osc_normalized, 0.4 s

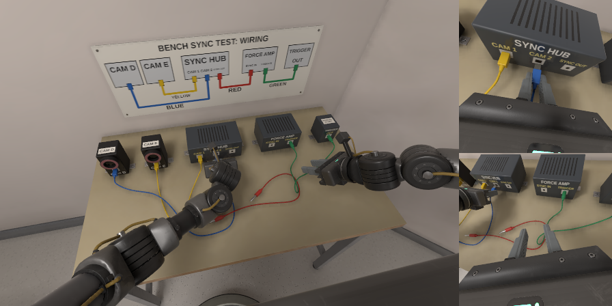R 472 -346 157, 64 30 -71, 42 -91 0, 33. L 633 -75 40, 75 0 -66, 0 -100 0, 15. Base. Camera 125 -16 725, 62 -13 -78, -20 -98 0

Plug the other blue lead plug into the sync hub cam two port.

[0.000, 0.000, 0.000, 0.000, 0.000, 0.000, 0.41, 0.066, 0.000, -0.001, 0.000, 0.000, 0.000, 1.00, 0.000, 0.000, 0.000]
